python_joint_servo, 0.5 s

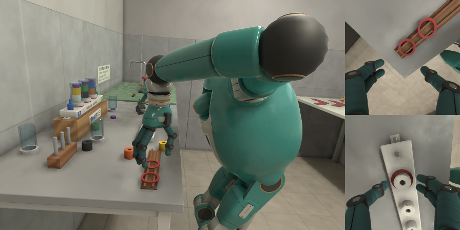R joints 82 89 -64 131 -88 81 72, 373 -276 67, -1 0 -100, -99 16 1, 58, tips 0 -38 146, 12 38 147, -12 37 147. L joints 95 105 -76 138 -81 77 -82, 333 318 105, 0 0 -100, -73 -69 0, 77, tips 0 48 145, 12 -47 147, -12 -47 147. Torso joints 431. Base. Camera 329 873 386, -6 -96 -28, -100 4 7
right.servo_j([1.432, 1.552, -1.120, 2.291, -1.543, 1.417, 1.261])
right.gripper.move(0.058)
right.move_thumb(0.000, -0.038, 0.146)
right.move_index(0.012, 0.038, 0.147)
right.move_middle(-0.012, 0.037, 0.147)
left.servo_j([1.659, 1.832, -1.325, 2.413, -1.418, 1.344, -1.423])
left.gripper.move(0.077)
left.move_thumb(0.000, 0.048, 0.145)
left.move_index(0.012, -0.047, 0.147)
left.move_middle(-0.012, -0.047, 0.147)
torso.move(0.431)
base.move(0.000, 0.000, 0.000)

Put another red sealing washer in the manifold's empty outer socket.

right.servo_j([1.417, 1.975, -1.062, 2.339, -1.306, 1.367, 0.917])
right.gripper.move(0.068)
right.move_thumb(0.000, -0.043, 0.146)
right.move_index(0.012, 0.042, 0.147)
right.move_middle(-0.012, 0.042, 0.147)
left.servo_j([1.627, 1.657, -1.439, 2.400, -1.592, 1.259, -1.987])
left.gripper.move(0.078)
left.move_thumb(0.000, 0.047, 0.146)
